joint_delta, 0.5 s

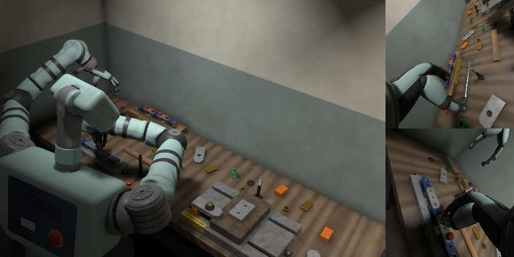R joints 106 9 -66 97 92 -118 125, 427 182 67, 0 0 -100, 95 32 0, 8, tips 13 29 105, 18 51 105, 3 49 106. L joints 82 68 -32 76 133 -104 4, 614 294 173, 0 -1 -100, -57 82 -1, 69, tips 12 1 104, 18 -81 105, 3 -80 105. Torso joints 146. Base. Camera -497 -643 942, 75 37 -55, 46 -89 4

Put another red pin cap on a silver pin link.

R495503499503495502498492t500506498i500495499m500498499 L500500500500500500500501t500500500i500500500m500500500 B500500500
